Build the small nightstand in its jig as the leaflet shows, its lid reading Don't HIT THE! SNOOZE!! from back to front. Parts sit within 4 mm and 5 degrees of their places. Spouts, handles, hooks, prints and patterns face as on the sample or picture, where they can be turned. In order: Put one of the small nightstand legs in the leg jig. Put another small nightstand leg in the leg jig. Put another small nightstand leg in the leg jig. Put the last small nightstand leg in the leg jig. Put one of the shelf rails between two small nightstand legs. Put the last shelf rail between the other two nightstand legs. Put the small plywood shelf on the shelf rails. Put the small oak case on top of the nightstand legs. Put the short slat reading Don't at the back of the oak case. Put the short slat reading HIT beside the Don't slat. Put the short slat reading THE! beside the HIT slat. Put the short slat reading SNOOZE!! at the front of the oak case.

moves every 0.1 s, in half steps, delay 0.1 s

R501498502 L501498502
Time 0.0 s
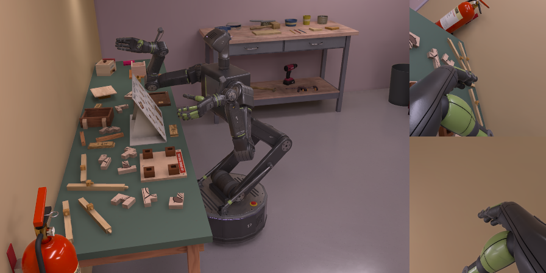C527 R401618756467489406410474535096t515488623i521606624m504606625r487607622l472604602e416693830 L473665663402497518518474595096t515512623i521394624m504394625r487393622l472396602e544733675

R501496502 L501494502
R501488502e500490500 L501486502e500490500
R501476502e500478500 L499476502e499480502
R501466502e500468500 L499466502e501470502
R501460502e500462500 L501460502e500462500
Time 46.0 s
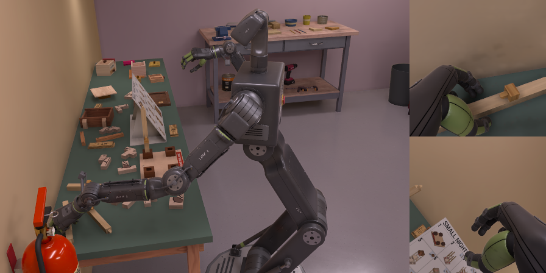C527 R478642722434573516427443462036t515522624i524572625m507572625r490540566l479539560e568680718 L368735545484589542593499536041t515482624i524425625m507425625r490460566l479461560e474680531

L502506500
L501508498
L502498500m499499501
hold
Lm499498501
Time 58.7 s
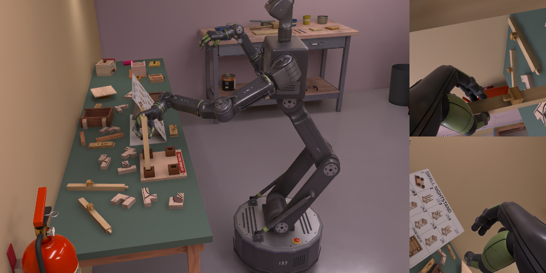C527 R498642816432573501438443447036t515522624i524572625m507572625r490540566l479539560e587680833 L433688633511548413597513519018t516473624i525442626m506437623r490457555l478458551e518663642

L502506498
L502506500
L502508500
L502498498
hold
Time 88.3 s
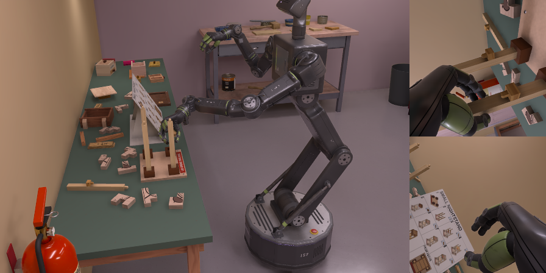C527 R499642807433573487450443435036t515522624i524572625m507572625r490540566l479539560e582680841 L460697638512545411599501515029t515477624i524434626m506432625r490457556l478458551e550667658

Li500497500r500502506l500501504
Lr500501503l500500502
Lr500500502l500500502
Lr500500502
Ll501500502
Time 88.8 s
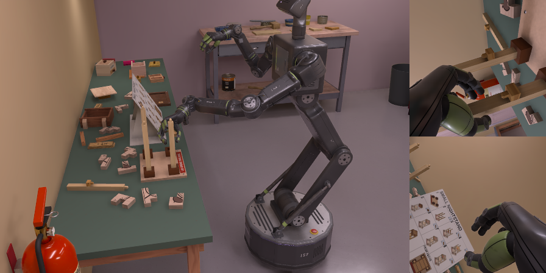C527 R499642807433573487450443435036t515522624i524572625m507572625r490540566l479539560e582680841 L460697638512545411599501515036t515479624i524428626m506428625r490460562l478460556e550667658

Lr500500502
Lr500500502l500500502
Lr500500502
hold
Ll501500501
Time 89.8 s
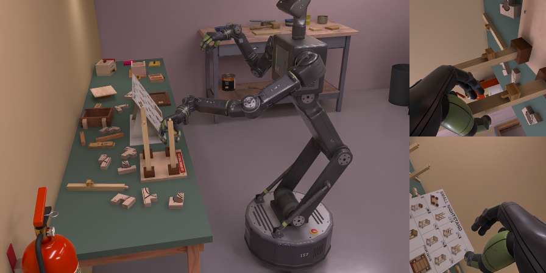C527 R499642807433573487450443435036t515522624i524572625m507572625r490540566l479539560e582680841 L460697638512545411599501515036t515479624i524428626m506428625r490460566l479460559e550667658

hold
hold
hold
hold
hold
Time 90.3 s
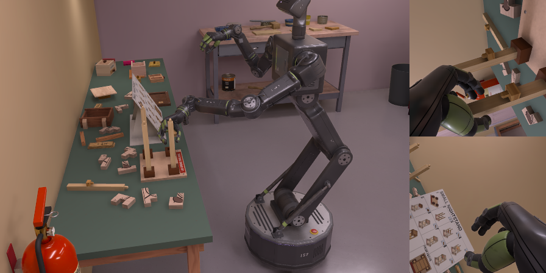C527 R499642807433573487450443435036t515522624i524572625m507572625r490540566l479539560e582680841 L460697638512545411599501515036t515479624i524428626m506428625r490460566l479460559e550667658

hold
hold
hold
hold
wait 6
L499486518
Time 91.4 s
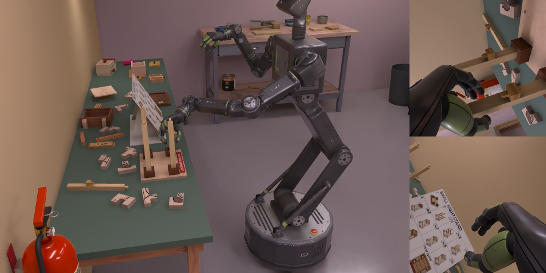C527 R499642807433573487450443435036t515522624i524572625m507572625r490540566l479539560e582680841 L460697638512545411599501515036t515479624i524428626m506428625r490460566l479460559e550667658

L495470536
L494444542
L497422536
L506406523502502502500
L519400508506504503500
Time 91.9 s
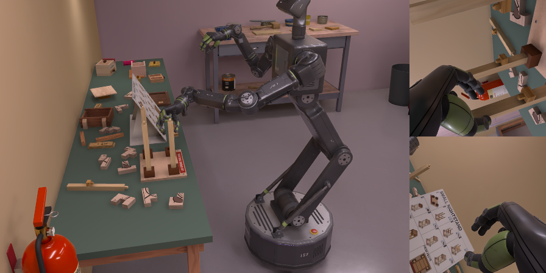C527 R499642807433573487450443435036t515522624i524572625m507572625r490540566l479539560e582680841 L459684647512545411599502514036t515479624i524428626m506428625r490460566l479460559e546662661

L540416491511510506500
L557434480515516509500
L571450470517520509500
L581458466520524512500e560528405
L588464461522526512500
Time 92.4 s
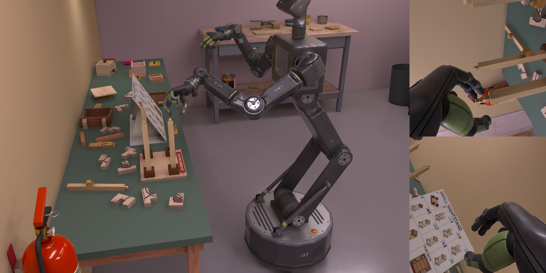C527 R499642807433573487450443435036t515522624i524572625m507572625r490540566l479539560e582680841 L471665644496556417600508501036t515479624i524428626m506428625r490460566l479460559e557667640

L591468460524526513500
L591468460524526513500
L589468459524526513500
L589470459524526513500
L587470459524526513500
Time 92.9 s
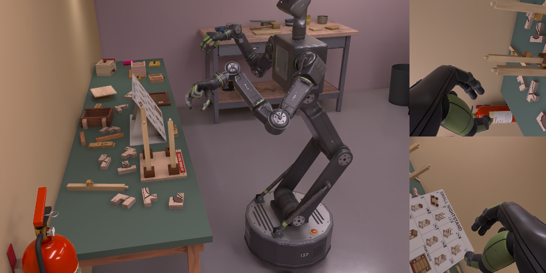C527 R499642807433573487450443435036t515522624i524572625m507572625r490540566l479539560e582680841 L492657635471569433596522481036t515479624i524428626m506428625r490460566l479460559e575672622

L589470457524526513500
L589470459524526513500
L585470461524526513500e628494467
L580470464522524512500e609512492
L576470463522524512500e587528512
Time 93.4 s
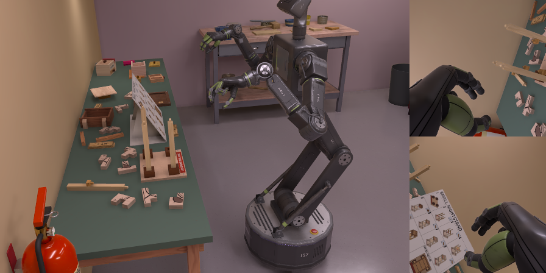C527 R499641807433573487450443435036t515522624i524572625m507572625r490540566l479539560e582680841 L514649625448575459585539465036t515479624i524428626m506428625r490460566l479460559e608671607

L572472464522522512500
L565476465520518512500
L552482471515516509500
L537488478511512504500
L517496487
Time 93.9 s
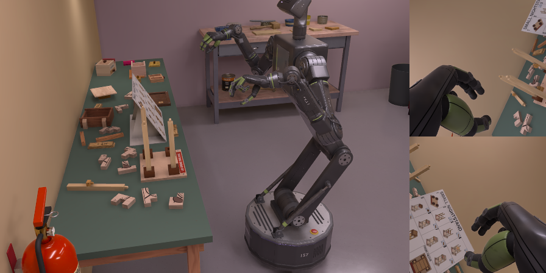C527 R499641807433573487450443435036t515522624i524572625m507572625r490540566l479539560e582680841 L533642616433573485571556457036t515479624i524428626m506428625r490460566l479460559e624680613

L505498495502500500500
hold
hold
hold
L500500500
L498502502
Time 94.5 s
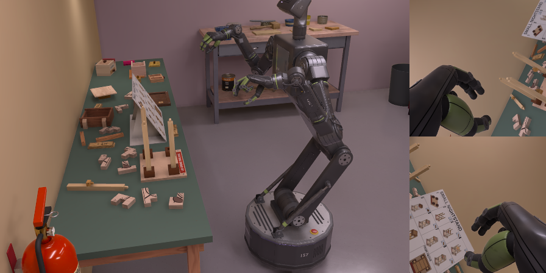C527 R499641807433573488450443435036t515522624i524572625m507572625r490540566l479539560e582680841 L535642615433573487570557457036t515479624i524428626m506428625r490460566l479460559e624680613

hold
hold
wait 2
B502503501
B505508501
B508514502
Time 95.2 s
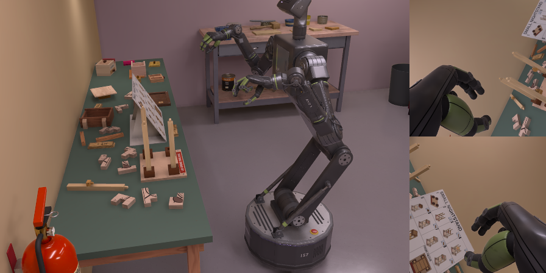C527 R499642806433573487450443435036t515522624i524572625m507572625r490540566l479539560e581680839 L534642615433573487570557457036t515479624i524428626m506428625r490460566l479460559e624680612

B511519503
B513523504
B515527505
B518532506
B521536506
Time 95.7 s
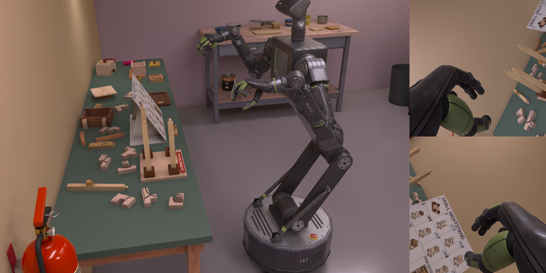C527 R494641793433573487451443435036t515522624i524572625m507572625r490540566l479539560e576680828 L532642602433573486571557458036t515479624i524428626m506428625r490460566l479460559e621680601

B523540507
B525544507
B527547508
B529550509
B530553509
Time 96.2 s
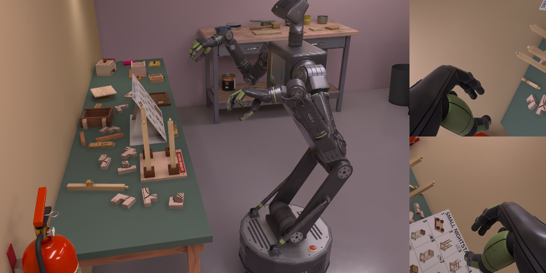C527 R484642765433573485452443433036t515522624i524572625m507572625r490540566l479539560e565680803 L527642576434573484572557460036t515479624i524428626m506428625r490460566l479460559e616680577

B531555509
B533558510
B534560511
B535562511
B535562511
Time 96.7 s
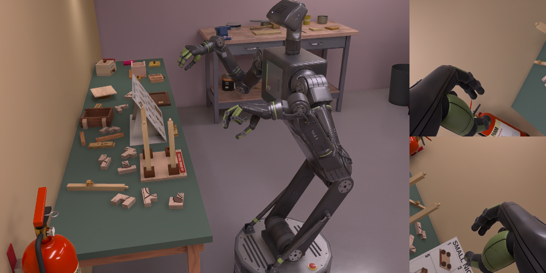C527 R470642722434573482455443431036t515522624i524572625m507572625r490540566l479539560e548680759 L520642534434573481574557463036t515479624i524428626m506428625r490460566l479460559e610680535

B536563511
B536564511
B536564510
B536564511
B536563511
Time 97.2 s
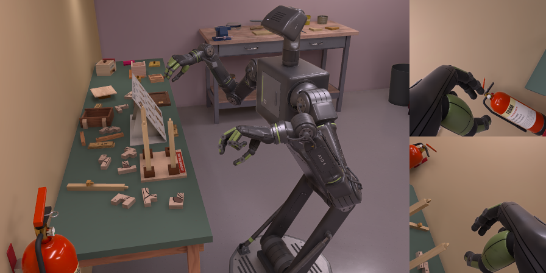C527 R459642682435573479458443430036t515522624i524572625m507572625r490540566l479539560e537680726 L516642496435573479575557466036t515479624i524428626m506428625r490460566l479460559e606680505

B535562511
B534560510
B533558510
B532556510
B530553509
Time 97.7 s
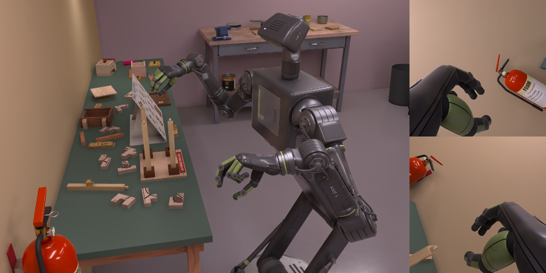C527 R448641638436573477461443428036t515522624i524572625m507572625r490540566l479539560e525680686 L514642455436573477576557469036t515479624i524428626m506428625r490460566l479460559e603680467

B529551508
B527548508
B525544508
B523541507
B521536506
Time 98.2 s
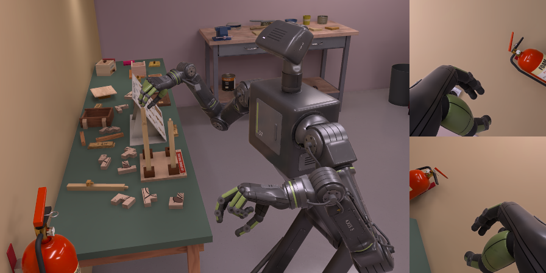C527 R442641603437573475463443427036t515522624i524572625m507572625r490540566l479539560e517680653 L513642422437573475577557472036t515479624i524428626m506428625r490460566l479460559e601680437

B519533506
B516528505
B514524504
B511519503
B508514503
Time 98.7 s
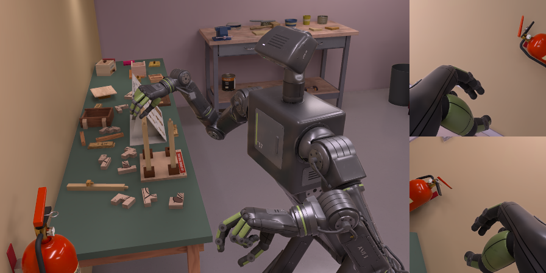C527 R438641579437573474465443426036t515522624i524572625m507572625r490540566l479539560e511680630 L513642400437573473578557474036t515479624i524428626m506428625r490460566l479460559e601680416

B505510502
B503505501
hold
hold
hold
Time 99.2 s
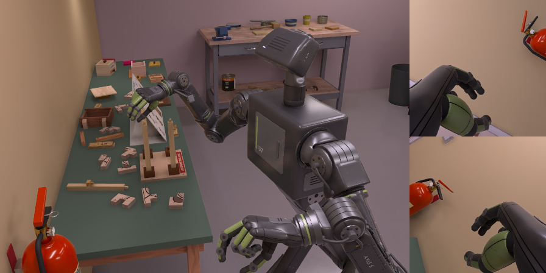C527 R437641574437573473465443426036t515522624i524572625m507572625r490540566l479539560e511680626 L513642395438573473578557474036t515479624i524428626m506428625r490460566l479460559e601680413

hold
hold
R501500498t500499500i500501500m500501500
R494506499497508497500t500497500i500503500m500503500
R484512502494516493500
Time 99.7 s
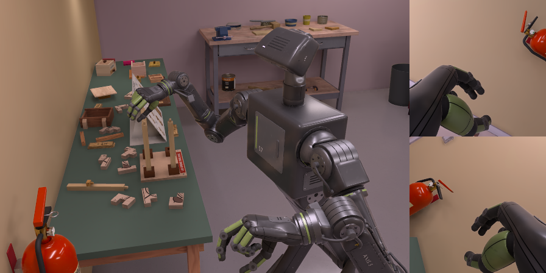C527 R437642575437573473464443426037t515521624i524573625m507573625r490540566l479539560e511680626 L513642396438573473578557474036t515479624i524428626m506428625r490460566l479460559e601680413

R474520500494522489500
R468526499493526486500
R465528500491530485500
R465530500491532485500
R462532501491534485500
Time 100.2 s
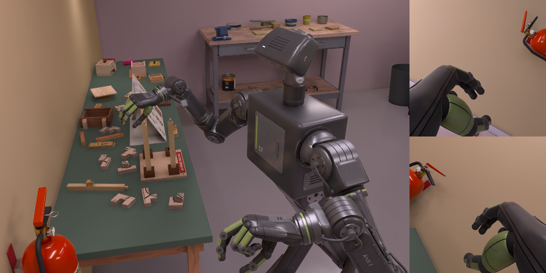C527 R429649575441579483441444442041t515519624i524575625m507575625r490540566l479539560e509681625 L513642396438573473578557474036t515479624i524428626m506428625r490460566l479460559e601680413

R464532504490534487500
R465532507488534486500
R466532507486534487500
R467532512485532489500
R468534515484532491500
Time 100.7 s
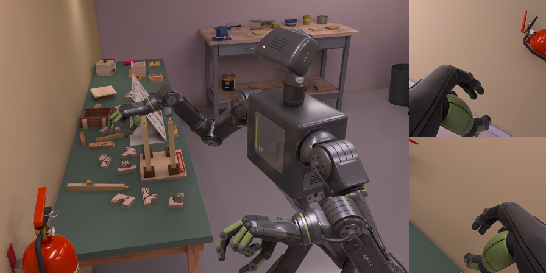C527 R419658577448585491420448470041t515519624i524575625m507575625r490540566l479539560e505684620 L513642396438573473578557474036t515479624i524428626m506428625r490460566l479460559e601680413

R471536518483532493500
R473536523483532495500
R476534527480532496500
R477534529480532496500
R479536530481532498500
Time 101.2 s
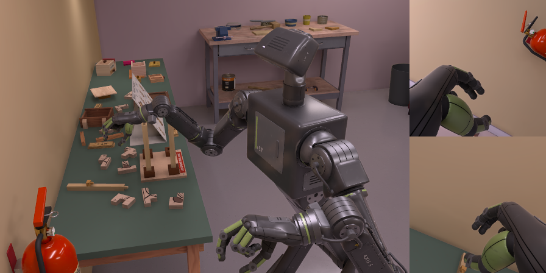C527 R411669582451587491413452505041t515519624i524575625m507575625r490540566l479539560e505691610 L513642396438573473578557474036t515479624i524428626m506428625r490460566l479460559e601680413

R480536533480532500500
R480536533478532501500
R480534533478532501500
R480536533480532500500
R481536533480532500500
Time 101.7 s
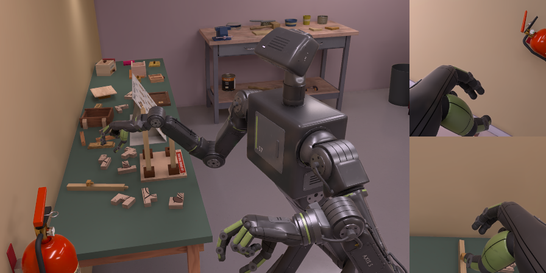C527 R405678590449585489418456536041t515519624i524575625m507575625r490540566l479539560e507696601 L513642396438573473578557474036t515479624i524428626m506428625r490460566l479460559e601680413

R480534531480532500500
R481534529480532500500
R482534527481532498500
R482532527481534498500
R481530524483534499500
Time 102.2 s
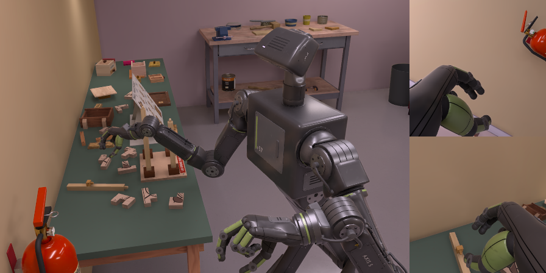C527 R399689598446583489436468569041t515519624i524575625m507575625r490540566l479539560e504700586 L513642396438573473578557474036t515479624i524428626m506428625r490460566l479460559e601680413

R482530521484534497500
R483530519484534496500
R482528516484536496500
R483526514485536494500
R484526513485534494500
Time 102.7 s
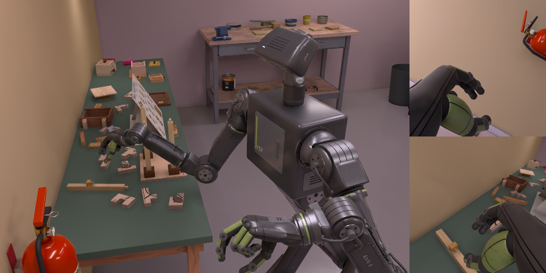C527 R394697603446584493459480589041t515519624i524575625m507575625r490540566l479539560e498698577 L513642396438573473578557474036t515479624i524428626m506428625r490460566l479460559e601680413

R485528511488534493500e465476481
R485528511488536493500e465474491
R484532513488536493500
R482542512487534495500
R481558509489526495500
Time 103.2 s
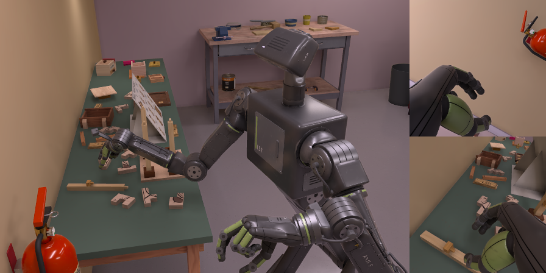C527 R389706606451587501493495600041t515519624i524575625m507575625r490540566l479539560e486689571 L513642396438573473578557474036t515479624i524428626m506428625r490460566l479460559e601680413

R482568506491518496500
R488562503496510498500
R492548503
R497524503500500500500
hold
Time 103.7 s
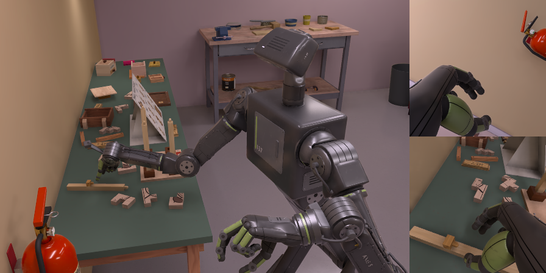C527 R385722607453588502505500600041t515519624i524575625m507575625r490540566l479539560e482686571 L513642396438573473578557474036t515479624i524428626m506428625r490460566l479460559e601680413

R502498501
hold
R502502501
R501516498
R502530494
R504538495498500499500
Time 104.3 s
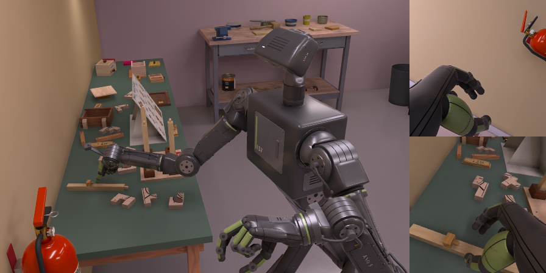C527 R385725607453588502504500600041t515519624i524575625m507575625r490540566l479539560e483686571 L513642396438573473578557474036t515479624i524428626m506428625r490460566l479460559e601680413

R503538499t500501500
R502532501t500506500i500498500m500498500l500500499
R502522501t500502500i500497500m500497500l500501500
R502510501t500505499l500500499
Rt500499500l501500500
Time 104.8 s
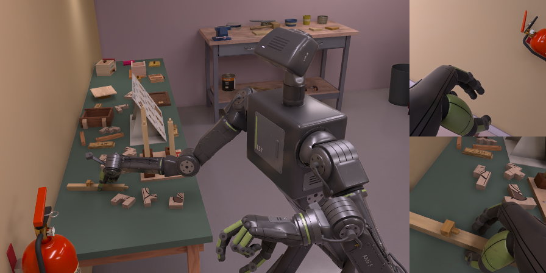C527 R385734606454589502504501600036t515522624i524573625m507573625r490540566l478539559e483686572 L513642396438573473578557474036t515479624i524428626m506428625r490460566l479460559e601680413

hold
Rt500503500i500495500m500495500
Rt500504500
Rt500504500i500495500m500495500
Rt500504500i500495500m500495500
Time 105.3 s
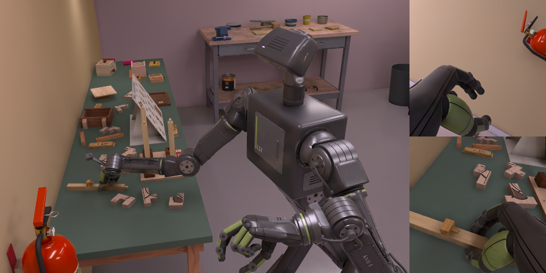C527 R385734606454589502504501600027t515526624i524568625m507568625r490540566l479539559e483686572 L513642396438573473578557474036t515479624i524428626m506428625r490460566l479460559e601680413

Rt500504500i500495500m500495500
Rt500504500i500495500m500495500
Rt500501500i500495500m500495500
Rt500503499i500498499m500499499
Rt501509497i499497498m500498498r500500498l500500498
